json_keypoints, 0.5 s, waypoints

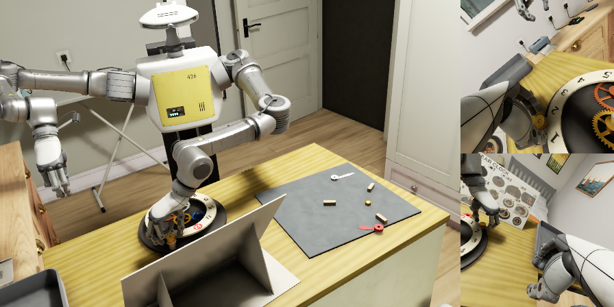R 522 -418 209, 0 1 -100, 100 0 0, 38, tips 14 23 134, 26 78 135, 7 78 136, -11 43 71. L 665 -160 62, 0 1 -100, -17 99 1, 39, tips 14 -23 134, 25 -78 136, 7 -78 135, -11 -43 71. Base. Camera 1544 -124 762, -86 17 -48, 25 96 -11
{"right": {"points": [521.9, -418.6, 328.7, 493.0, -418.1, 208.6, 551.3, -417.8, 208.8], "thumb": [14.1, 23.3, 134.1], "index": [25.8, 77.8, 135.3], "middle": [6.8, 77.8, 135.7], "ring": [-10.9, 43.3, 71.2]}, "left": {"points": [665.2, -161.0, 181.6, 659.7, -131.0, 61.9, 669.5, -189.2, 61.4], "thumb": [14.0, -23.0, 134.3], "index": [25.3, -78.1, 135.9], "middle": [6.7, -78.4, 135.2], "ring": [-11.0, -43.3, 71.2]}, "base": [0.0, 0.0, 0.000]}

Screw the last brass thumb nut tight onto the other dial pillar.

{"right": {"points": [521.8, -418.3, 328.8, 493.1, -417.8, 208.7, 551.5, -417.6, 208.9], "thumb": [14.3, 23.3, 134.1], "index": [25.8, 78.1, 135.3], "middle": [6.8, 78.6, 135.6], "ring": [-10.8, 43.3, 70.5]}, "left": {"points": [665.1, -159.7, 181.2, 658.7, -135.0, 61.3, 670.3, -184.3, 61.2], "thumb": [15.0, -28.5, 134.3], "index": [25.3, -72.1, 135.9], "middle": [6.7, -74.4, 135.2], "ring": [-11.0, -43.2, 70.5]}, "base": [-0.1, -0.1, 0.000]}
